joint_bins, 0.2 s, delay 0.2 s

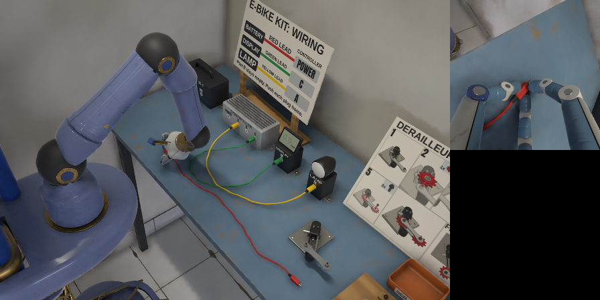R joints 10 45 6 123 -113 -42 82, 420 141 857, -3 68 -74, 87 37 31, 15, tips 0 -15 144, 13 8 144, -13 8 145. Torso joints 576. Base. Camera -111 -826 1882, 46 57 -68, 79 -62 1

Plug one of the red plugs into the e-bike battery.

128 128 128 128 128 128 128 0 128 130 127 127 127 128 129 127 127 128 128 128 128
